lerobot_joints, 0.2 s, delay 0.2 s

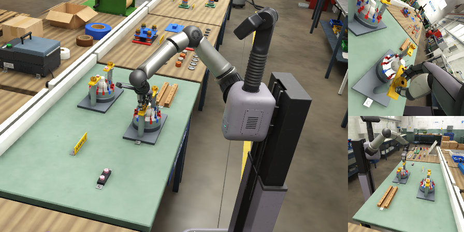R joints 138 15 32 95 -52 -92 159, 453 -161 172, 0 0 -100, -45 -89 0, 22, tips 13 22 104, 20 56 105, 5 56 105, -8 36 47. Torso joints 775. Base. Camera 536 1289 1000, -13 -85 -51, -99 9 11
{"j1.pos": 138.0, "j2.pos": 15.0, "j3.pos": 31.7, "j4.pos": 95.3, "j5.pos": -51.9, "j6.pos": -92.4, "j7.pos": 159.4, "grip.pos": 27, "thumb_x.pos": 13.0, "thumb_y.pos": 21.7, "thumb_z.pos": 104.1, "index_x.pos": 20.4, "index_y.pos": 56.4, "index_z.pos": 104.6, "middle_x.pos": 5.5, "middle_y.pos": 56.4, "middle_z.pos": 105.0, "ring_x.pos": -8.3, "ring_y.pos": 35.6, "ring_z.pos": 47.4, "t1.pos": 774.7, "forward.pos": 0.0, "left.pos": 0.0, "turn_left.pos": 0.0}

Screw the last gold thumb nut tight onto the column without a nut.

{"j1.pos": 137.8, "j2.pos": 14.0, "j3.pos": 30.4, "j4.pos": 93.4, "j5.pos": -48.6, "j6.pos": -92.7, "j7.pos": 161.3, "grip.pos": 9, "thumb_x.pos": 15.1, "thumb_y.pos": 40.7, "thumb_z.pos": 98.1, "index_x.pos": 18.4, "index_y.pos": 47.4, "index_z.pos": 102.6, "middle_x.pos": 4.5, "middle_y.pos": 45.4, "middle_z.pos": 101.5, "ring_x.pos": -8.3, "ring_y.pos": 36.1, "ring_z.pos": 46.8, "t1.pos": 774.8, "forward.pos": 0.0, "left.pos": -0.1, "turn_left.pos": 0.0}
